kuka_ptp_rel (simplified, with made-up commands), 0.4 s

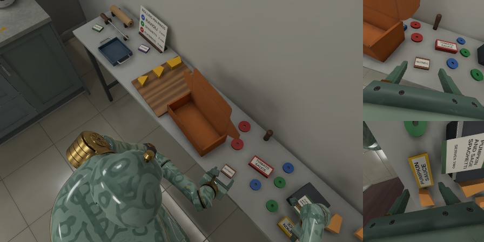R joints 57 45 -59 77 92 -112 -26, 511 -383 86, -1 -18 -98, 100 -3 -1, 74. L joints 35 2 -78 97 20 -122 -55, 429 -26 87, 77 15 -62, 18 -98 -2, 79. Torso joints 396. Base. Camera 86 -180 1227, 29 37 -88, 78 -63 -1

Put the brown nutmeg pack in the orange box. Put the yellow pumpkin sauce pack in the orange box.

R: PTP_REL {A1 -0.04, A2 0.10, A3 0.01, A4 0.15, A5 0.03, A6 0.01, A7 0.05}
L: PTP_REL {A1 2.07, A2 0.03, A3 -1.65, A4 -5.61, A5 -0.97, A6 6.00, A7 -0.02}
